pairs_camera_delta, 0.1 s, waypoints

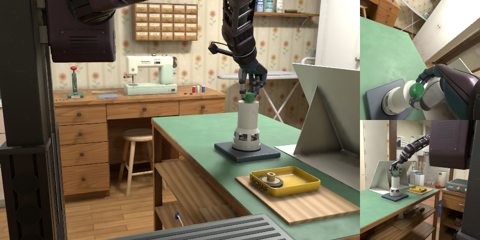R 197 -73 983, -1 97 23, 65 -17 74, 34, tips 13 16 104, 20 63 105, 6 63 105, -8 34 55, -18 33 49. Base. Camera 334, 0 -97 -23

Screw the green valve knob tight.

position x=+0 y=-1 z=+0 rotation rx=+0.3 ry=-7.5 rz=-1.8 grip=-1 thumb thumb_x=+0 thumb_y=-1 thumb_z=+0 index index_x=+0 index_y=+0 index_z=+0 middle middle_x=+0 middle_y=-1 middle_z=+0 ring ring_x=+0 ring_y=+0 ring_z=+0 little little_x=+0 little_y=+0 little_z=+1 | base forward=+1 left=+0 turn_left=+0.0
